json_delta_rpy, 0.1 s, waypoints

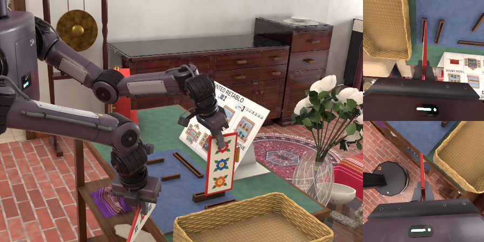R 482 -225 180, 11 41 -91, 97 -26 0, 7. L 696 48 254, 37 20 -91, -48 88 0, 7. Base. Camera 572 -1218 825, 0 93 -37, 100 2 4

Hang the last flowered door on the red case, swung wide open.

{"right": {"position": {"x": -0.9, "y": -0.1, "z": -0.2}, "rotation": {"roll": 0.1, "pitch": 0.2, "yaw": -0.7}, "grip": 0.00}, "left": {"position": {"x": -36.0, "y": -0.6, "z": 32.0}, "rotation": {"roll": -0.4, "pitch": -0.3, "yaw": 0.1}, "grip": 0.00}, "base": {"forward": 0.1, "left": 0.2, "turn_left": 0.0}}
